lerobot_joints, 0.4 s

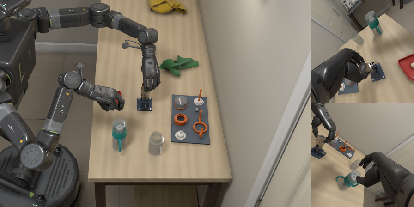R joints 71 42 -43 127 43 -97 52, 494 -159 1067, 30 4 -95, 95 12 30, 35, tips 15 22 124, 24 72 126, 6 72 125, -10 40 66, -22 39 60. L joints 92 27 -78 65 105 -69 -38, 599 82 978, 1 1 -100, -29 96 1, 28, tips 16 -25 124, 21 -69 126, 4 -67 126, -12 -62 122, -28 -64 109. Torso joints 258. Base. Camera 719 -1328 2356, -3 69 -73, 99 12 7
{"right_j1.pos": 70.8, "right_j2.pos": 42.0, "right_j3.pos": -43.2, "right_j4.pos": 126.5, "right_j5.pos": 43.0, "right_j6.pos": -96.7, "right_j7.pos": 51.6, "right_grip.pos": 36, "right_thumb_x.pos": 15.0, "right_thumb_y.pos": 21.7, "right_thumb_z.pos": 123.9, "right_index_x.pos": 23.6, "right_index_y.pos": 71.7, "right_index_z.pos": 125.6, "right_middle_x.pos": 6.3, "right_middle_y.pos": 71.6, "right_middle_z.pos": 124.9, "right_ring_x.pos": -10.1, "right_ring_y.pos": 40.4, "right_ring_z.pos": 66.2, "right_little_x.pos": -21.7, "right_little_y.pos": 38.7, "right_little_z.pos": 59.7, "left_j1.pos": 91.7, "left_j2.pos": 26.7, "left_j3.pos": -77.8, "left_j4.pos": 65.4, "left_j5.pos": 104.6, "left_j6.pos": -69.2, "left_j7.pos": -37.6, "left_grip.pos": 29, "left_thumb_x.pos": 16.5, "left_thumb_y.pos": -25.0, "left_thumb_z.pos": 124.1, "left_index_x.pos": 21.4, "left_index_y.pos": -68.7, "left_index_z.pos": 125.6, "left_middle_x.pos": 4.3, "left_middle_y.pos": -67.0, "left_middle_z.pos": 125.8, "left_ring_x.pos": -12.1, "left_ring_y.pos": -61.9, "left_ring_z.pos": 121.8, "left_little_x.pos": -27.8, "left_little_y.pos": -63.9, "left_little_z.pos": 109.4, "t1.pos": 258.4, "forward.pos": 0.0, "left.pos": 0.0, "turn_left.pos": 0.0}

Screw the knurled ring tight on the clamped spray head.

{"right_j1.pos": 70.9, "right_j2.pos": 42.0, "right_j3.pos": -43.1, "right_j4.pos": 126.6, "right_j5.pos": 43.0, "right_j6.pos": -96.8, "right_j7.pos": 51.6, "right_grip.pos": 36, "right_thumb_x.pos": 15.0, "right_thumb_y.pos": 21.8, "right_thumb_z.pos": 123.9, "right_index_x.pos": 23.5, "right_index_y.pos": 71.9, "right_index_z.pos": 125.8, "right_middle_x.pos": 6.8, "right_middle_y.pos": 72.2, "right_middle_z.pos": 125.1, "right_ring_x.pos": -10.1, "right_ring_y.pos": 40.6, "right_ring_z.pos": 65.6, "right_little_x.pos": -21.4, "right_little_y.pos": 38.6, "right_little_z.pos": 59.6, "left_j1.pos": 89.7, "left_j2.pos": 22.9, "left_j3.pos": -72.1, "left_j4.pos": 57.5, "left_j5.pos": 106.1, "left_j6.pos": -77.7, "left_j7.pos": -51.4, "left_grip.pos": 33, "left_thumb_x.pos": 16.5, "left_thumb_y.pos": -22.9, "left_thumb_z.pos": 124.2, "left_index_x.pos": 21.3, "left_index_y.pos": -70.0, "left_index_z.pos": 125.7, "left_middle_x.pos": 4.1, "left_middle_y.pos": -68.6, "left_middle_z.pos": 125.8, "left_ring_x.pos": -12.1, "left_ring_y.pos": -64.5, "left_ring_z.pos": 121.8, "left_little_x.pos": -27.8, "left_little_y.pos": -66.5, "left_little_z.pos": 109.4, "t1.pos": 258.1, "forward.pos": 0.0, "left.pos": 0.0, "turn_left.pos": 0.0}
